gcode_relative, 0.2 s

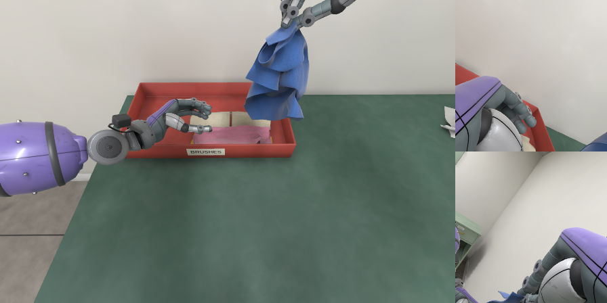R 448 -87 437, 17 55 -82, 24 78 57, 0, tips 15 38 125, 22 48 125, 6 49 126, -13 47 121. L 494 53 201, 7 -96 -26, -100 -7 0, 50, tips 15 -14 124, 21 -79 125, 4 -79 125, -13 -79 122. Base. Head 0 54. Camera 141 0 549, 59 0 -81, 0 -100 0

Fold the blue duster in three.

T2 G91 G1 X5.6 Y-19.3 Z1.4 A0.0 B0.0 C-1.4 S50.3
